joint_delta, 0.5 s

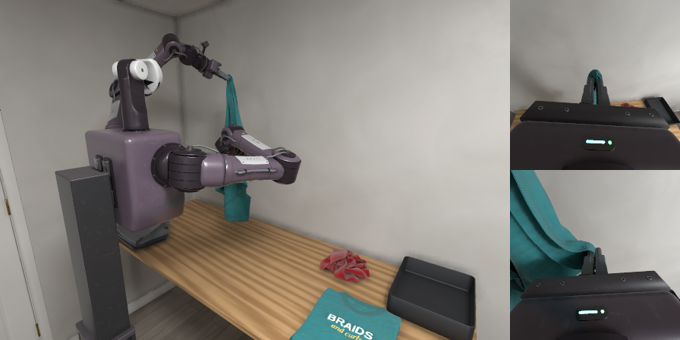R joints 83 25 -72 110 -60 -79 -65, 613 0 581, 99 4 -15, 9 -95 31, 2. L joints 150 36 -95 79 -74 1 -51, 602 179 905, 92 -12 -38, -13 -99 -1, 5. Torso joints 915. Base. Camera -324 -789 779, 74 63 -24, 65 -76 0

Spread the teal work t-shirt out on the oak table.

R614633458563499678373499 L481511497486483546463502 B500500500
